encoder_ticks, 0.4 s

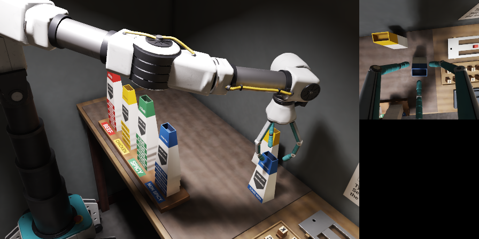R joints 74 56 -81 36 -90 75 -75, 620 -603 985, 9 0 -100, -59 -80 -5, 64, tips 0 -38 199, 33 19 200, -33 19 200. Torso joints 514. Base. Camera -37 -1039 1616, 46 67 -58, 84 -55 3
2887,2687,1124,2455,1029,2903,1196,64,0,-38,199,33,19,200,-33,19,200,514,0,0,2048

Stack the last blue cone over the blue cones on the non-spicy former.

2857,2671,1126,2432,1035,2873,1190,34,0,-25,198,20,12,198,-19,11,198,514,0,0,2048
